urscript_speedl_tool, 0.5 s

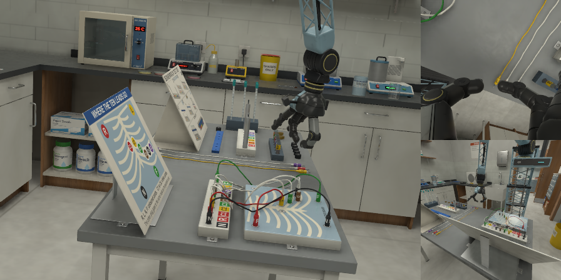R 323 385 1634, -9 99 8, -36 -11 93, 24, tips 0 -25 157, 30 124 157, 0 22 160, -30 124 157. Camera 1298, 2 24 97, 100 -9 0

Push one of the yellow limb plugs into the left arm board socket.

speedl(in_tool([-0.070, 0.044, 0.098, -0.02, -0.10, 0.15]), a=5)
rq_move(215)
set_thumb([0.000, 0.000, 0.000])
set_index([0.000, 0.000, 0.000])
set_middle([0.000, 0.000, 0.000])
set_ring([0.000, 0.000, 0.000])
